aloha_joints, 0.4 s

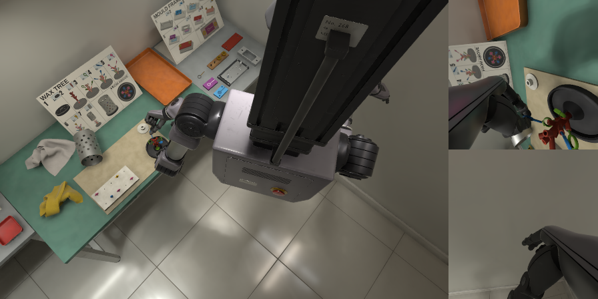R joints 23 9 79 -22 -77 55, 584 -423 273, 6 -1 -100, 56 -83 5, 96, tips 15 -12 123, 26 105 124, 5 106 125, -16 106 122, -40 102 103. L joints -14 18 81 -28 -87 32, 201 532 115, -75 35 -56, -59 -73 34, 0, tips 14 -38 124, 21 -52 126, 5 -44 66, -12 -41 60, -27 -38 54. Torso joints 694. Base. Camera -347 65 1432, 39 7 -92, 27 -96 4
[-0.240, 0.316, 1.420, -0.485, -1.522, 0.553, 0.00, 0.014, -0.038, 0.124, 0.021, -0.052, 0.126, 0.005, -0.044, 0.066, -0.012, -0.041, 0.060, -0.027, -0.038, 0.054, 0.404, 0.153, 1.377, -0.391, -1.339, 0.969, 1.00, 0.015, -0.012, 0.123, 0.026, 0.105, 0.124, 0.005, 0.106, 0.125, -0.016, 0.106, 0.122, -0.040, 0.102, 0.103, 0.694, 0.000, 0.000, 0.000]

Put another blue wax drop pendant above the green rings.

[-0.228, 0.297, 1.411, -0.495, -1.521, 0.524, 0.00, 0.016, -0.045, 0.122, 0.020, -0.046, 0.124, 0.005, -0.044, 0.066, -0.011, -0.041, 0.059, -0.027, -0.039, 0.054, 0.404, 0.154, 1.377, -0.390, -1.340, 0.968, 1.00, 0.015, -0.012, 0.123, 0.026, 0.105, 0.124, 0.005, 0.106, 0.125, -0.016, 0.106, 0.122, -0.040, 0.102, 0.103, 0.694, 0.000, 0.000, 0.000]
